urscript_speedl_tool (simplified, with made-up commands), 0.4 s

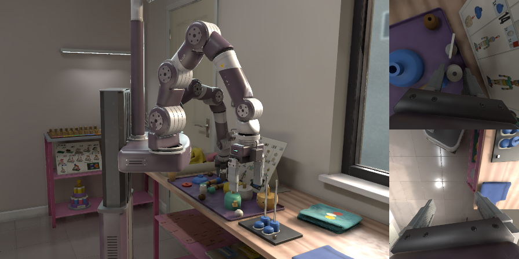R 158 318 1012, 0 100 0, 78 0 63, 94. L 169 559 1939, 3 91 40, 100 0 -8, 45. Base. Camera 606, 0 15 99, 100 -1 0

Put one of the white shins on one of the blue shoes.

right: speedl(in_tool([0.001, -0.001, 0.000, 0.00, 0.00, 0.00]), a=5)
right: rq_move(0)
left: speedl(in_tool([-0.001, 0.002, 0.001, 0.01, 0.00, -0.02]), a=5)
left: rq_move(242)
set_base([0.000, 0.000, 0.000])
